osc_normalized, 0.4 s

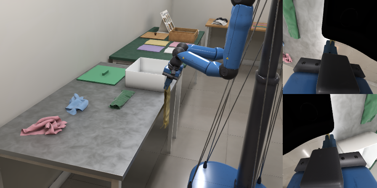R 440 -54 948, 26 0 -97, 97 0 26, 3. L 440 68 947, 26 0 -97, -97 0 -26, 3. Base. Camera 114 1775 1612, 25 -89 -38, -96 -29 4

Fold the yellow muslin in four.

[0.219, -0.003, -0.072, 0.000, 0.000, 0.000, 0.87, 0.218, 0.001, -0.069, 0.000, 0.000, 0.000, 1.00, 0.000, 0.000, 0.000]
